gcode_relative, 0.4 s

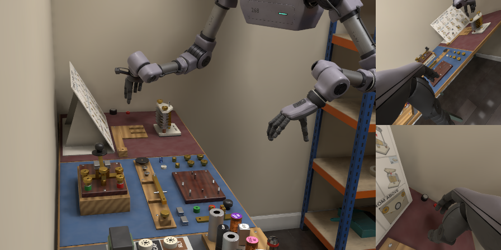R 325 -523 119, 4 -10 -99, -63 -78 5, 48, tips 15 15 125, 23 78 126, 5 78 125, -11 40 66, -27 38 59. L 369 289 189, 3 -4 -100, -64 77 -5, 96, tips 15 12 123, 26 -105 124, 5 -106 125, -16 -106 122, -40 -102 103. Base. Camera 1653 940 721, -72 -60 -34, -66 75 5

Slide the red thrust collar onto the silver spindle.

T1 G91 G1 X-51.6 Y-50.8 Z-39.6 A-1.1 B-1.3 C-28.4 S48.1
